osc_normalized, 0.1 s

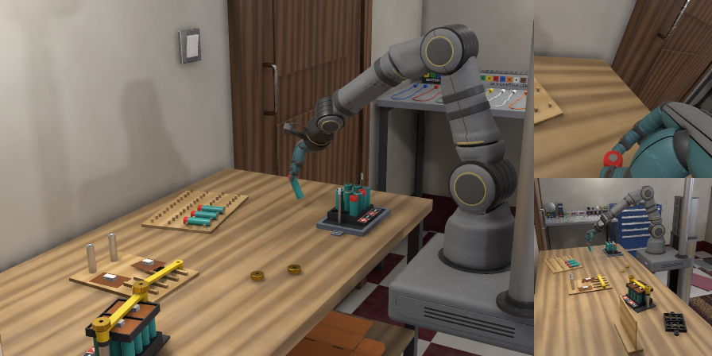R 534 -99 84, 31 19 -93, 53 -85 1, 6, tips 13 25 104, 14 51 105, 6 37 53. Base. Camera -227 1263 573, 50 -81 -30, -86 -52 -3

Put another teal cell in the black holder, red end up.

[-0.076, 0.000, 0.073, -0.047, 0.057, 0.134, 1.00, 0.000, 0.000, 0.000, 0.000, 0.000, 0.000, 0.000, 0.000, 0.000, 0.000, 0.000, 0.000]
